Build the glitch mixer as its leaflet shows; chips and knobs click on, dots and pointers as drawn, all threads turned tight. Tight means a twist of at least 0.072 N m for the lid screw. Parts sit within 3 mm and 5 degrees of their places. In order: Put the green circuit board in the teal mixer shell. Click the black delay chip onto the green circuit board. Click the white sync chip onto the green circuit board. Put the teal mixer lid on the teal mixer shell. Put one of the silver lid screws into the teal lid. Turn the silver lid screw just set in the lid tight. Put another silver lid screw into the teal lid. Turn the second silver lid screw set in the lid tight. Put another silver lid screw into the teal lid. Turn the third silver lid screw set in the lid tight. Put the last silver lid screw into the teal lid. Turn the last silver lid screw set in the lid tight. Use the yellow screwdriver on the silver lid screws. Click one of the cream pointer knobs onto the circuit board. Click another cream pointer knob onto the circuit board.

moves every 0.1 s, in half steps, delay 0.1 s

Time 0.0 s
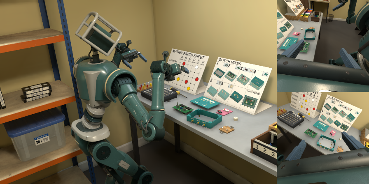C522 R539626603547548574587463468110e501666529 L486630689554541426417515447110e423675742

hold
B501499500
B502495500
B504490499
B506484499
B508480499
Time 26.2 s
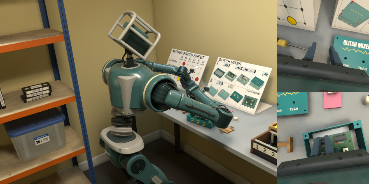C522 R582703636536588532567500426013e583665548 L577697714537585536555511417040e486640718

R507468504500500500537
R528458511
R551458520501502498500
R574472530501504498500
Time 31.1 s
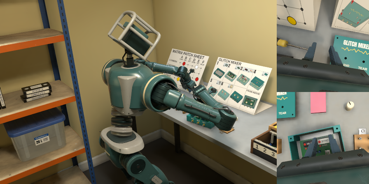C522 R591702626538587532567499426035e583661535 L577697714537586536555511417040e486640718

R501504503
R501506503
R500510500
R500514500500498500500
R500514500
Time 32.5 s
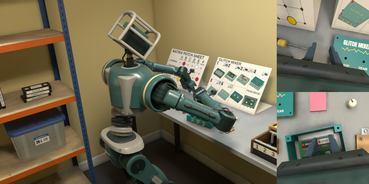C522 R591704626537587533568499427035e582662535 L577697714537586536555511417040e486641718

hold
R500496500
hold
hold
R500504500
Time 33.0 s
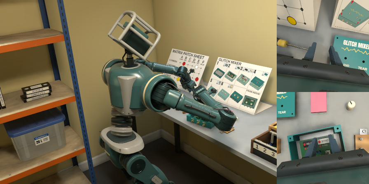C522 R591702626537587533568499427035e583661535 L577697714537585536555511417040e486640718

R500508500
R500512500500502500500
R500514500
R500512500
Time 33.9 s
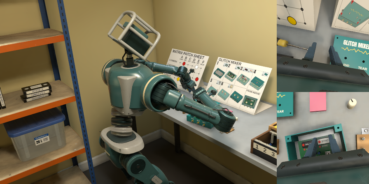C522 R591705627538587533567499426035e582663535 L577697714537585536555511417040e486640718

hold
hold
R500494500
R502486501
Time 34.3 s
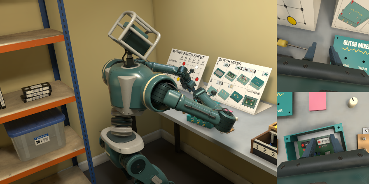C522 R591706627537587532567499426043e582663535 L577697714537586536555511417040e486641718

R504484502500500500470
hold
hold
hold
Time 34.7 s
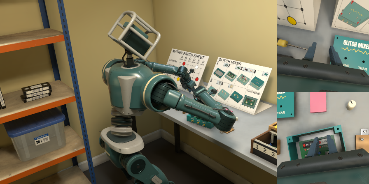C522 R591703627537587533567499426020e583662536 L577697714537585536555511417040e486640718

hold
hold
R500502500
R500508500
R500518500
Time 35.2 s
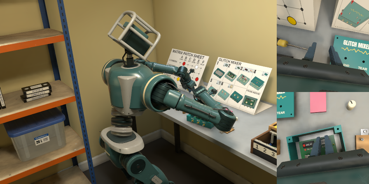C522 R592704627537587533567499426013e583662536 L577697714537585536555511417040e486640718

R500526500
R498536499
R498540499
R498536499
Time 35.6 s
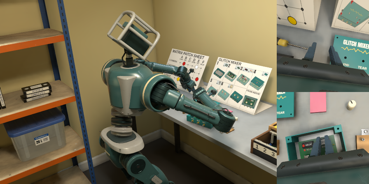C522 R592704627539586534567499426013e582663535 L577696714538585536555511417040e486640717

R500524500
R500512500
R500498500498500504500
R500492500
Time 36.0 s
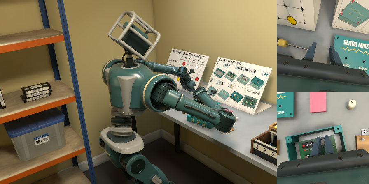C522 R592704627538587533567499426013e582663535 L577697714537586536555511417040e486641718

R500492500
hold
hold
R502484501
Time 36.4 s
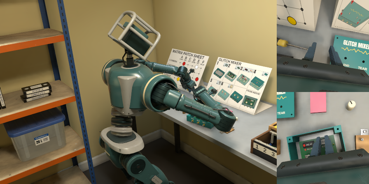C522 R592703627537587533567499426013e582662536 L577697714537585536555511417040e486640718

R503468506500502500527e511482510 L500500500
R514458521498504499500
R525458538496504498500
R540470562497506496500
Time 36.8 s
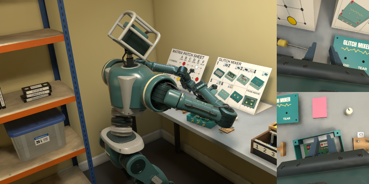C522 R594696630539587531566498425029e584659539 L577697714537585536555511417040e486640718

R551488579496510495500
R554498585496510495500
R554502585497510494500
R551512579497510494500
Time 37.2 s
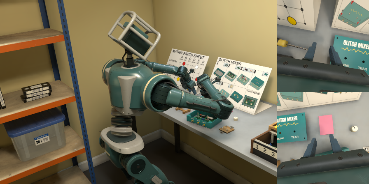C522 R605693647543586526560494421040e586658557 L577697714537585536555511417040e486640718

R543522568497510496500
R529524547497506496500
R517522527
R508512511501502498500
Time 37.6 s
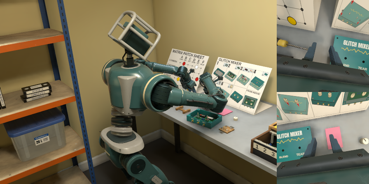C522 R613697660547586521555490417040e584657573 L577697714537585536555511417040e486640718

hold
R500502500
hold
L500502500
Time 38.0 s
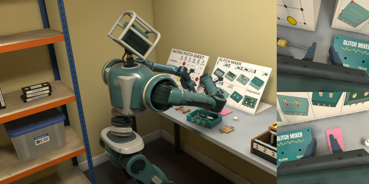C522 R614698660547586521555490417040e583657575 L577697714537585536555511417040e486640718

R498506499 L498506499
R496516498500502500500 L498512499
R496526500501504498500 L498522499
R495532502501504498500 L498528499
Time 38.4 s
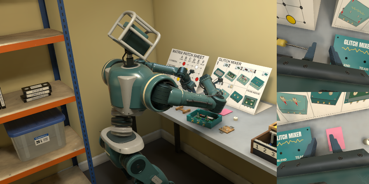C522 R614701660548586520554490416040e583658575 L577699714537585536555511417040e486641717

R495530502 L499528497e504506497
R495524504 L500524496
R494516506 L504512493498498499500
R494508508 L505506491
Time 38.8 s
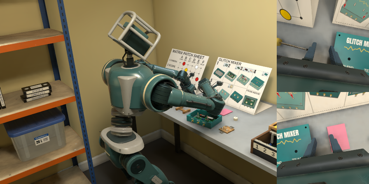C522 R613707661548585520553490416040e581661575 L577704713537586536555511417040e487643717

R495502509 L506502492500500500500
R496500507
R497500505500500500500 L503502495
R495500504
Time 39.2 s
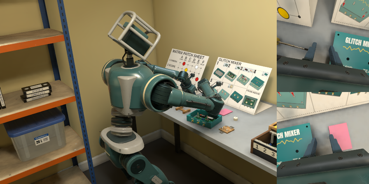C522 R612707662549585519552489415039e580661577 L578705712537586536556511418039e488644716

hold
hold
R497492505 L503494495
R497482505 L503484495
R496466503 L503468495
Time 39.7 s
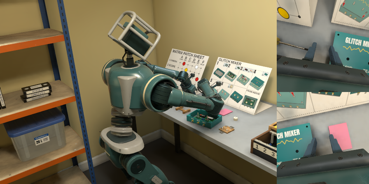C522 R612707662549585519552489415039e580661577 L578704712537586536556511418039e488643716

R495456497 L503456490
R492452489 L500452479
R493454476 L495452466498500499500
R488464458502496501500 L488464446498498499500
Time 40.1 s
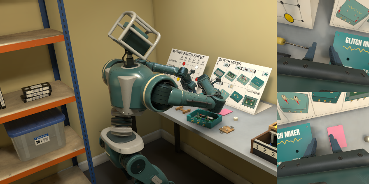C522 R612699660549585519552489415039e582658576 L577696711537586536556511418039e488640717

R487476443502492501500 L484478428498494499500
R485488431500490500500 L481488413498492499500
R484496424500490500500 L478494405498492499500e529498484
R484498424502490501500 L475498403498492499500
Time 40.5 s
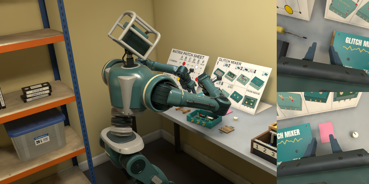C522 R609694648548585521555489418039e586657563 L573691697535586538560511420039e491639715

R484498424502490501500 L475498403498492499500
R482498423501490503500 L475498403498492499500
R482498423501490503500 L475496405498492499500
R482498423502490501500 L475496405498492499500
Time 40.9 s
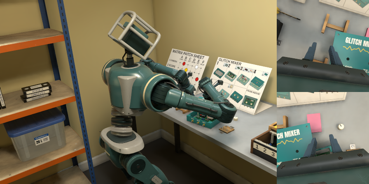C522 R606694630547585524561489422039e586657544 L567691677532586540565511425039e499640710

R484498424500492500500 L475498405498492499500e549506454
R484502428500492500500 L477502411498494499500e550488452
R485504438 L479504423498496499500e546470456
R487506457501496503500 L486504445e532476465
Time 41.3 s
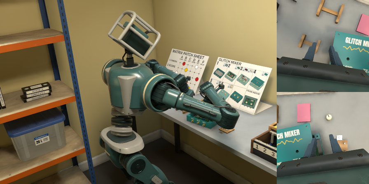C522 R603694613545585527566489425039e583654525 L562692658530586542569511428039e509640700

R491504475 L493504467e518488478
R494502490 L497504485498500499500e509490491
Re500498496 L501500494e505496496
hold
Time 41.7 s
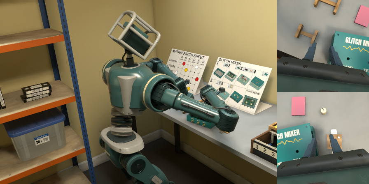C522 R601695606544585527567489426039e580652517 L559693650530586542570511429039e514636695

hold
hold
R496500503
hold
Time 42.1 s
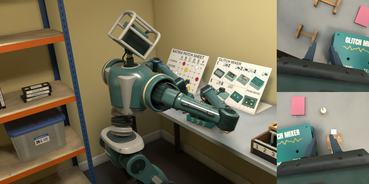C522 R601695606544585527567489426039e580651517 L559693650529586542570511429039e514636695

L502500496
R497500501 L504502497
R497502501501500498500 L505504498499502497500
R497504501501502498500 L504506497500504496500
R497508501 L504510497
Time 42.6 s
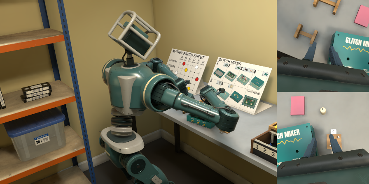C522 R601696606545585527566488426039e580651517 L560694650530585542570510429039e514637695

R496512503 L504512497
R496514503 L502514496
R496514503 L502516496
R498514504 L502514496
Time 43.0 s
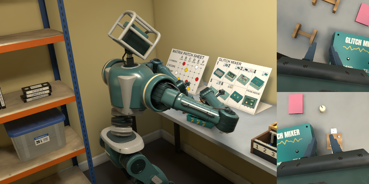C522 R601699606546585527566488426039e579652517 L560697650531585542569510429039e514638695

R498512504 L502510496
R496508503 L502508496
hold
R497502501 L501502498
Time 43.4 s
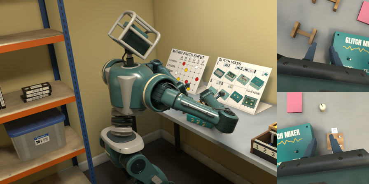C522 R601701606546585527566488426039e579653517 L560699650531585542569510429039e514639695

R500502500 L500502500
R502502496 L496502503
R506500494 L493502505
R506498494 L494500506
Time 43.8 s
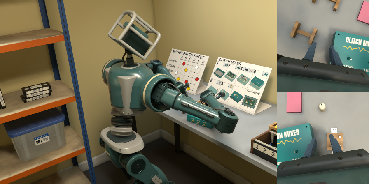C522 R602701605545585527566489426040e579653516 L559699650532585542569509428040e513640695

R505498496 L497500505
R504500497501500498500
hold
hold
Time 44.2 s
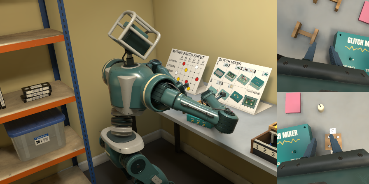C522 R603701605546585527566489426040e578653515 L559699651532585542569509428040e513640696

hold
R498498499493490501479 L493486510500502500500
R499496497486480501500 L483472523498506499500
R498496495480476508500 L472464544496512500500
R498500492475474514500 L464460564493520501500
